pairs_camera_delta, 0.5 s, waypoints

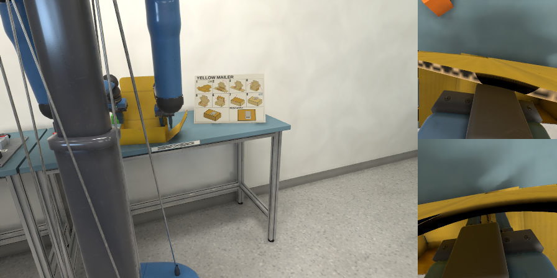R -220 -71 1374, 1 76 64, 100 -6 5, 34. L -452 -96 1356, 2 73 68, 100 -5 3, 0. Base. Camera 1302, -4 -94 -34

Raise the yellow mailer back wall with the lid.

R: position x=+0 y=+1 z=+0 rotation rx=-0.1 ry=+0.0 rz=+0.0 grip=-34 | L: position x=+0 y=+9 z=+1 rotation rx=-0.8 ry=+0.0 rz=+0.0 grip=+1 | base forward=+0 left=+0 turn_left=+0.0
